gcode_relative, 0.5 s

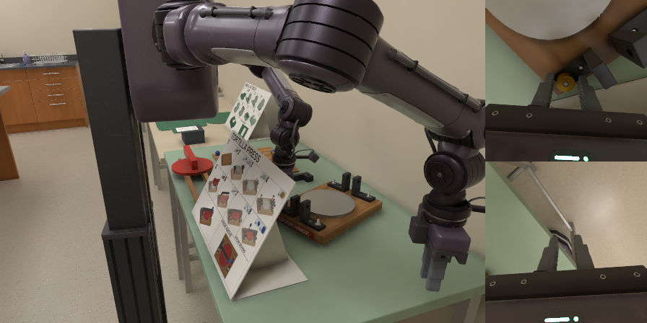R 463 -422 968, -1 0 -100, -34 -94 0, 22. L 331 60 882, 0 0 -100, -22 -98 0, 35. Base. Camera 64 -868 1396, 14 92 -37, 99 -16 -2

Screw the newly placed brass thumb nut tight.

T2 G91 G1 X-0.4 Y-0.5 Z0.1 A0.1 B0.0 C60.8 S34.8
